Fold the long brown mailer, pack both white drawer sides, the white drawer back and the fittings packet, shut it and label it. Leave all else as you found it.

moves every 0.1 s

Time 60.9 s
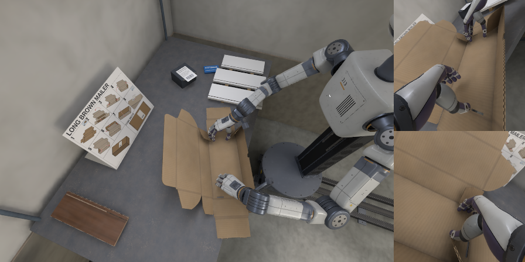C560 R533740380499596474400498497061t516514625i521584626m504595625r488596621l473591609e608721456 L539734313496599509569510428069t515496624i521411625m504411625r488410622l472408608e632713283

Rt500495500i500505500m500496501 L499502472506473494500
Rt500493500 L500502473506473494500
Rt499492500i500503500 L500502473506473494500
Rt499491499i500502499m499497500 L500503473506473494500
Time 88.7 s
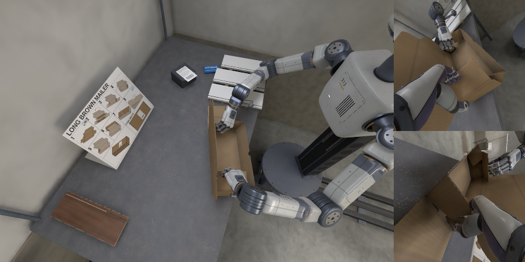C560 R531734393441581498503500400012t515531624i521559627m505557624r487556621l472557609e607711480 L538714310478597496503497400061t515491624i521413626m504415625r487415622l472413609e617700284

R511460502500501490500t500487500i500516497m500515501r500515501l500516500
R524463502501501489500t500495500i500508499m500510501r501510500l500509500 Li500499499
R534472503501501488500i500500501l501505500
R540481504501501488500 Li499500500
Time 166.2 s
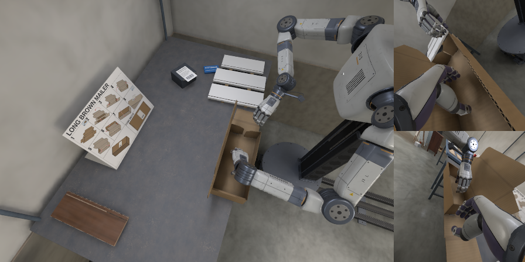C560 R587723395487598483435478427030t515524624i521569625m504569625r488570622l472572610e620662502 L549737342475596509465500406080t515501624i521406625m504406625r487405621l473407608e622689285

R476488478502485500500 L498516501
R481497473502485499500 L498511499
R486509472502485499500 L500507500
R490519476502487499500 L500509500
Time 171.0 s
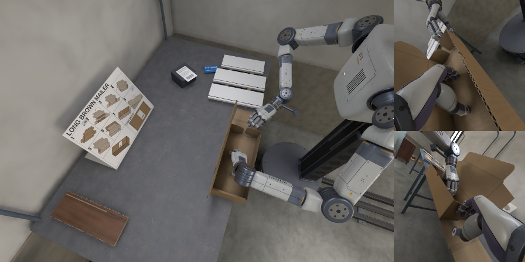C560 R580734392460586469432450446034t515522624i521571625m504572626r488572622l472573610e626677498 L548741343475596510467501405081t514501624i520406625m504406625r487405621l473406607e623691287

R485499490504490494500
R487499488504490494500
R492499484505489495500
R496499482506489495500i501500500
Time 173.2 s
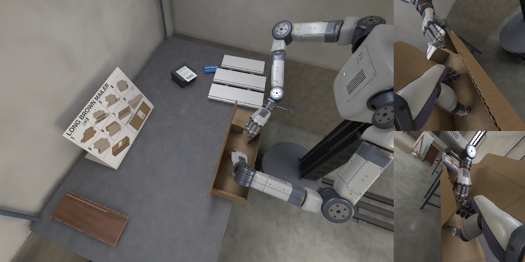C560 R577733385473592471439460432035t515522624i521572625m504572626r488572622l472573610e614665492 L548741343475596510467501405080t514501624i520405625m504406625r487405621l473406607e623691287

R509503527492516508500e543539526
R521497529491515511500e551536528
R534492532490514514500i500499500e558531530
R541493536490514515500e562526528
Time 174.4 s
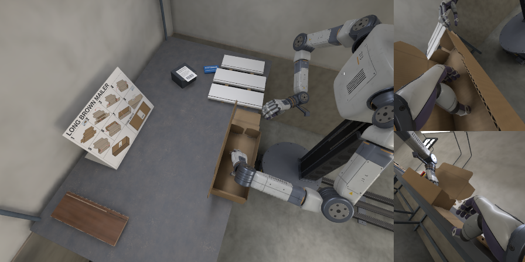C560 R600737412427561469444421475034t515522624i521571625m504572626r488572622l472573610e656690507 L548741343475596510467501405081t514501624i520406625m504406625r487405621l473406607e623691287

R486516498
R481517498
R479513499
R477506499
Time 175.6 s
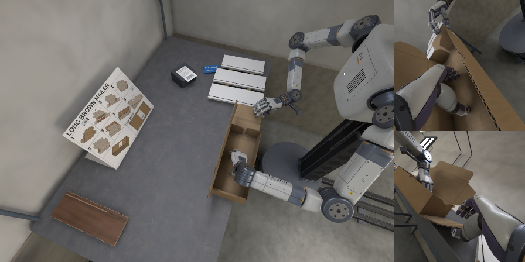C560 R585728409428562469444421475036t515520624i521571625m504572626r488572622l472573610e648688506 L548741343475596510467501405081t514501624i520406625m504406625r487405621l473406607e623691287

R487476490500496500500t500503500e486490502
R487477488501493501500t500504500e485488502
R486479486502491501500
R485481484502490501500t500504500
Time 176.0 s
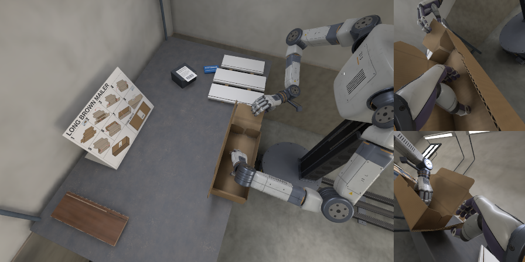C560 R580718404430561464447421469035t515521625i521571625m504572626r488572622l472573610e642683507 L548741343475596510467501405081t514501624i520406625m504406625r487405621l473406607e623691287

R485482483502490501500
R486484482502490500500
R486484481502491500500e479486495
R485486480502491501500t500503499e478487493
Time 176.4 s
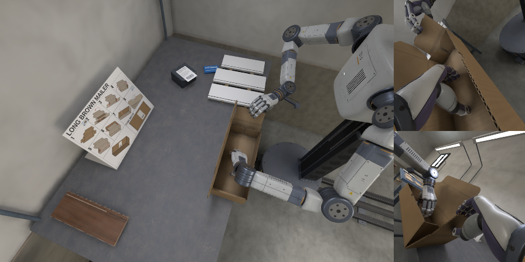C560 R575711396435562456452422460034t515522625i521571625m504572626r488572622l472573610e635678505 L548741343475596510467501405081t514501624i520406625m504406625r487405621l473406607e623691287

R485488479503491501500
R485490478503491501500
R485492477503490500500
R484496478504489500500t501501500
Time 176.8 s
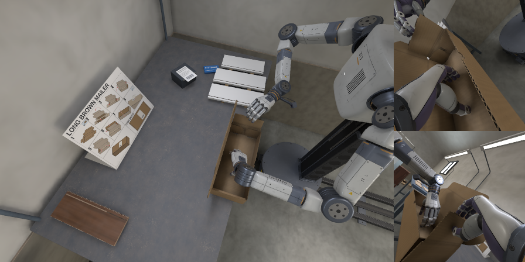C560 R570706387441563450460423450033t515524624i521571625m504572626r488572622l472573610e626673501 L548741343475596510467501405081t514501624i520406625m504406625r487405621l473406607e623691287

R484499480505487500500e480486488
R485504482506486500500t501500500e483488489
R487508484507485499500e487494489
R488511485507485499500e493504488
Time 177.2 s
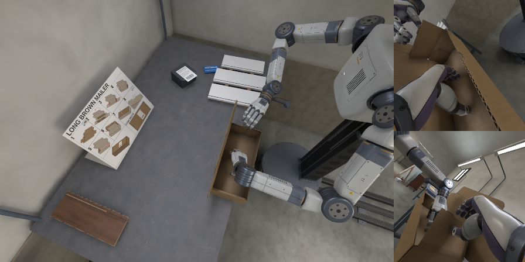C560 R565707379451568445471428437033t516523624i521571625m504572626r488572622l472573610e619669496 L548741343475596510467501405081t514502624i520406625m504406625r487405621l473406607e623691287

R488513486507485500500
R489516488508485501500t499500500
R490517491509487500500m500499500r500497500l500498500
R494513495509492498500t499504500i500497500m500498500e493500490
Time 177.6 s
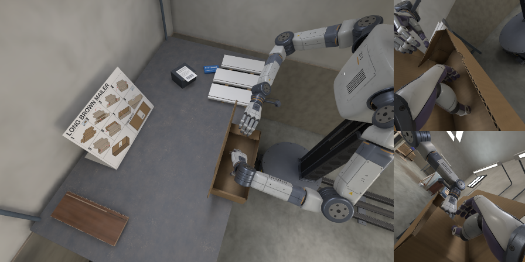C560 R561713374463574444486436424031t516525624i521571625m504572626r488572622l472573610e621679490 L548741343475596510467501405081t514502624i520406625m504406625r487405621l473406607e623691287

R497506496509498497500t500509498i500494499m500496499r500495500l500495500
R499503495509501497500t501517495i499490497m500494498
R498502498510502497500t503526491i499485496m500491497
R497504502511503496500t502518494i499489497r500497500l500498500
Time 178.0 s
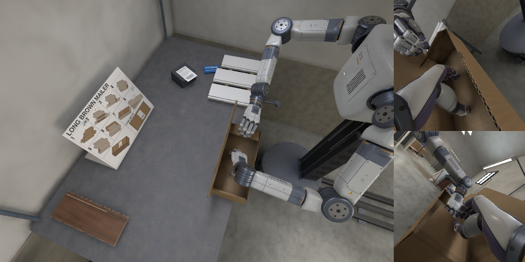C560 R561715373466582454484447417006t516541619i520560623m504565624r488567622l472569610e605652485 L548741343475596510467501405081t514502624i520406625m504406625r487405621l473406607e623691287

R496505502513504495500t501508497i500494499m500496499
R496505500516504494500t500501501r500495500l500495500
R496504498519504494500t498481507i501506503m500503503r500499500l500498500
R496504497519504494500t498479507i501509503m500506503r500503500l500503500e494444440
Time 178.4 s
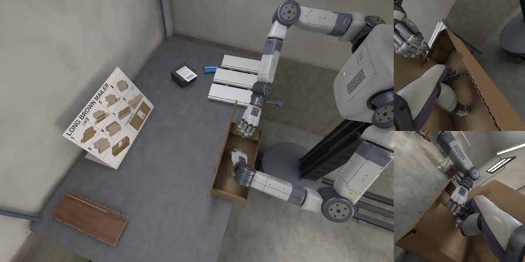C560 R561716374471592475476467409001t516545620i521559623m504562623r488563622l472565610e597624466 L548741343475596510467501405081t514502624i520406625m504406625r487405621l473406607e623691287

R497504501518504494500t499482505i500510502e501455448
R497504507517504494500t500493501m500502500r500502500l500502500e505463455
R498504510517504495500t500494500i500507500m500504500r500504500l500504500e508468455
R499504509516504496500t500496500m500503500e511471455
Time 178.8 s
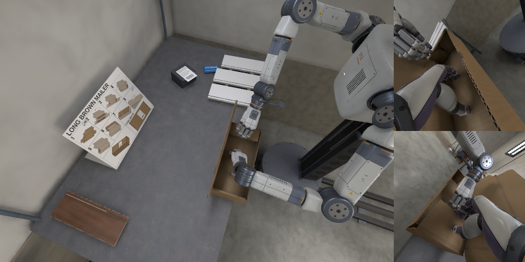C560 R560718377478597500469492405027t515527624i521570626m504567625r488567622l472569610e598608447 L548741343475596510467501405081t514501624i520406625m504406625r487405621l473406607e623691287

R500503506512502497500e509481466
R499502503506501499500e505491484
Ri500499500
Ri500498500
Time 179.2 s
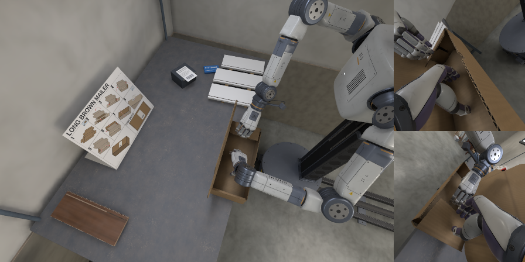C560 R561718379480597511467503406033t515524624i521574626m504569625r488570622l472572610e600603438 L548741343475596510467501405081t514501624i520406625m504406625r487405621l473406607e623691287

Ri500497500
R498501499i500497500
Ri499497500
hold
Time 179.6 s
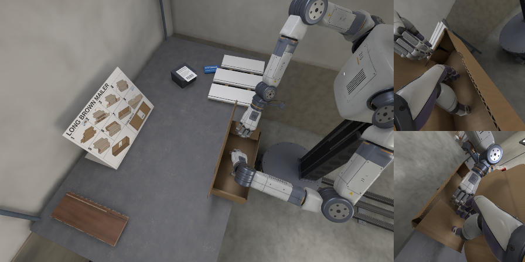C560 R561718379480597511467503406031t515524624i521571626m504569625r488570622l472572610e600603438 L548741343475596510467501405081t514501624i520406625m504406625r487405621l473406607e623691287

Ri500498500
hold
Rt500497500i500502499m500503500r500503500l500503500
R499502500499500500500i500503499
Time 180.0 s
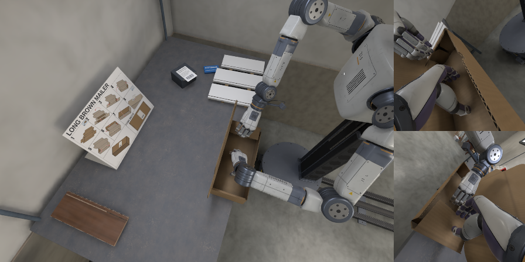C560 R561718379480597511467503406031t515523624i521569625m504570625r488571622l472573610e601603438 L548741343475596510467501405081t514501624i520406625m504406625r487405621l473406607e623691287

R499502501t500495500i500507500m500505500r500505500l500505500
R500502503499499500500i500507500m500504500
R500503504498499500500t500494500i500510500m500506500r500506500l500505500
R500503504i500508500e496507517
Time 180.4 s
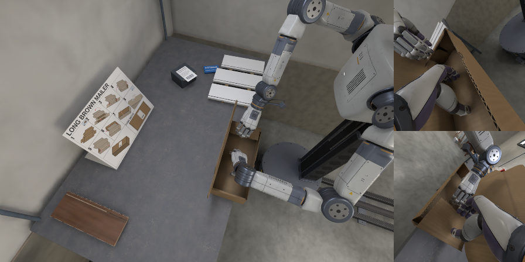C560 R561718380479597508468501405043t515518624i521577625m504576625r488576622l472578610e600604442 L548741343475596510467501405081t514501624i520406625m504406625r487405621l473406607e623691287

R499503504498500500500t500494500i500509500m500506500r500506500l500506500e496508517
R499502504497499501500i501507500e497507517
R500502505497499501500t501494500i501508500m500505500r500505500l500505500e497508518
R500502505497499501500l500503500
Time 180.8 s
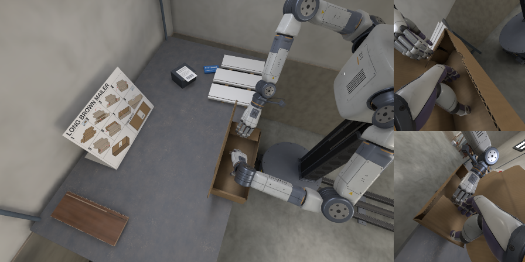C560 R562718382478597505469497405057t515512624i521587625m504582625r488582622l472585610e598607449 L548741343475596510467501405081t514501624i520406625m504406625r487405621l473406607e623691287

R500503504497499501500t500494500i500506500m500505500r500506500l500505499
R499504505497500501500t500496500m500504500
R499503505497499501500t500494500i500505500m500506500r500506500l500505499
R499503505496499501500t500496500
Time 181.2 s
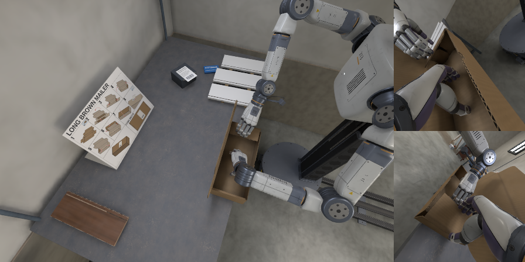C560 R562719384476597500470492405069t515506625i521593625m504587625r488588622l472590609e598611457 L548741343475596510467501405081t514501624i520406625m504406625r487405621l473406607e623691287

R499504505496499501500t500494500i500505500m500506500r500505500l500505498
R500504504496499501500t500496500i500503500l500503499
R499505503493498501500t500498500i500501500m500502500l500502499
R499507502488497503500i500498500
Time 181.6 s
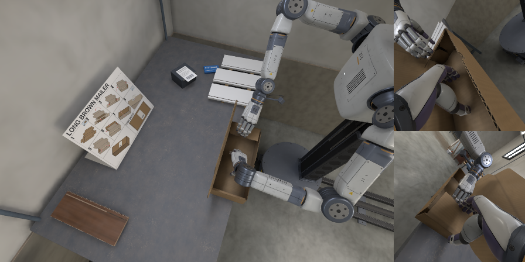C560 R563720385474596492472485405080t515501625i521598625m504593626r488593622l472594608e598619467 L548741343475596510467501405081t514501624i520405625m504406625r487405621l473406607e623691287

R497509502484496505500t500503500i500494501m500497500r500497499l500498501
R496509501483496506500i500493501l500498501
R496508500486497505500t500508501r500495500l500496502
R496505499491498503500t501520500i500489501m500495500
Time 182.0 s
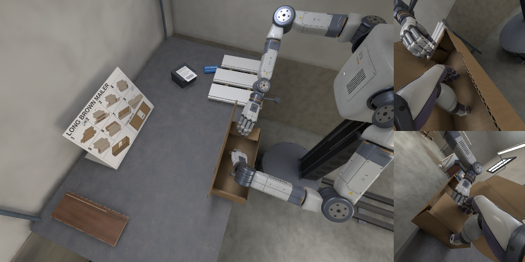C560 R562723385468590471479463410073t515504625i521593625m504590626r488590621l472592608e604645486 L548741343475596510467501405081t514502624i520406625m504406625r487405621l473406607e623691287

R496503498495499501500t502532497i500483500m500492499r500497500l500497501
R497502497t502533495i500479500m500491499
R497502496t501533495i499478500l500498500
R497501495i499477500r500499500
